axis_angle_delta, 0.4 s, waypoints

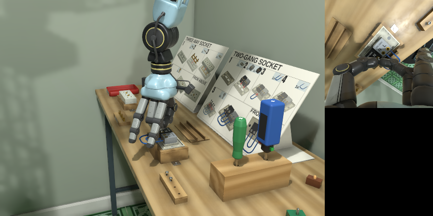R 517 -44 80, 1 0 -100, -98 -19 -1, 2, tips 0 -15 158, 30 109 169, 0 10 160, -30 109 169. Camera -110 -606 459, 70 62 -35, 66 -75 0

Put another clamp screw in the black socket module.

position: 0.0 0.0 -0.2; gripper: 0.0; thumb: 0.0 0.3 -0.2; index: 0.0 0.6 -0.5; middle: 0.0 -0.2 -0.1; ring: 0.0 0.0 0.0
